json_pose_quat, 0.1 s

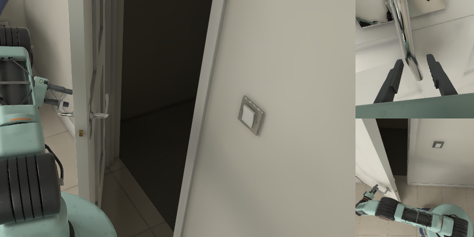R 580 -308 1014, -42 -87 -28, 13 24 -96, 46. Camera -581 130 1970, 61 -48 -64, -54 -83 11
{"arm": {"position": [0.580, -0.308, 1.014], "rotation": [0.131, -0.182, -0.778, 0.587], "gripper": 0.046}}

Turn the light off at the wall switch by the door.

{"arm": {"position": [0.592, -0.270, 1.027], "rotation": [0.131, -0.182, -0.778, 0.588]}}
